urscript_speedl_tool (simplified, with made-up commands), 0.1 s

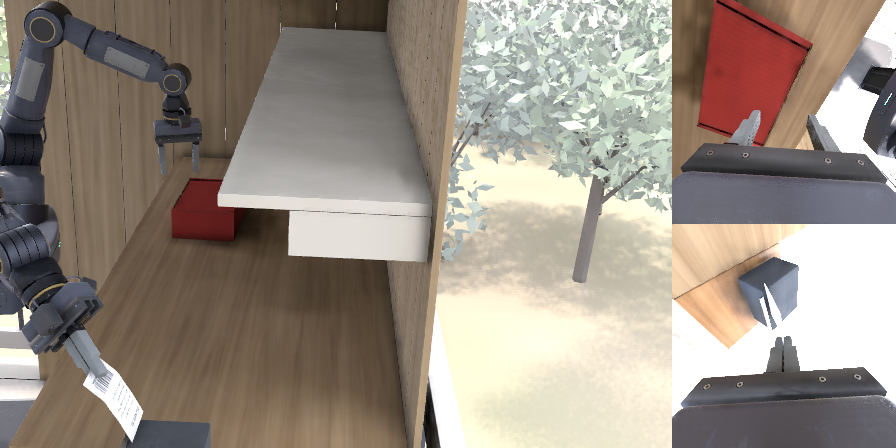R -310 671 1044, 62 57 -54, 68 -74 1, 0. L -355 693 2009, 2 100 1, -95 2 -30, 67. Base. Camera 836, 2 38 93, 100 -5 0

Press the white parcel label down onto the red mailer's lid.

right: speedl(in_tool([0.178, 0.022, -0.136, -0.05, 0.22, -0.30]), a=5)
right: rq_move(244)
left: speedl(in_tool([-0.034, -0.061, -0.006, 0.01, -0.03, -0.71]), a=5)
left: rq_move(190)
set_base([0.000, 0.000, 0.00])
